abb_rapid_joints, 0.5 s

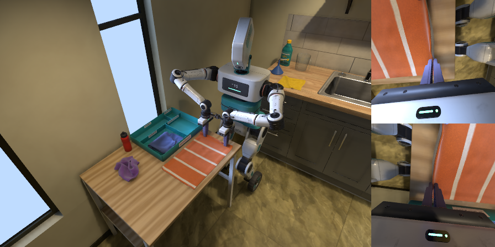R joints 104 28 -119 121 -94 64 1, 354 -99 23, 4 0 -100, 100 2 4, 6. L joints 89 28 -104 120 80 -78 4, 350 78 23, 4 0 -100, -100 -3 -4, 4. Torso joints 331. Base. Camera 1356 675 1132, -56 -55 -62, -65 75 -7
T_ROB_R: MoveAbsJ [103.6,27.6,-119.5,121.2,-93.9,64.1,0.6], vmax, fine, tool0;
T_ROB_R: g_MoveTo 5.5;
T_ROB_L: MoveAbsJ [89.4,28.2,-104.2,119.6,80.1,-77.8,4.4], vmax, fine, tool0;
T_ROB_L: g_MoveTo 4.5;
Set_torso [331.5];
Set_base [0.0,0.0,0.0];

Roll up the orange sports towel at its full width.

T_ROB_R: MoveAbsJ [103.4,27.1,-116.9,122.2,-87.6,66.2,2.0], vmax, fine, tool0;
T_ROB_R: g_MoveTo 0.0;
T_ROB_L: MoveAbsJ [89.6,30.0,-102.6,121.5,85.6,-79.2,1.3], vmax, fine, tool0;
T_ROB_L: g_MoveTo 0.0;
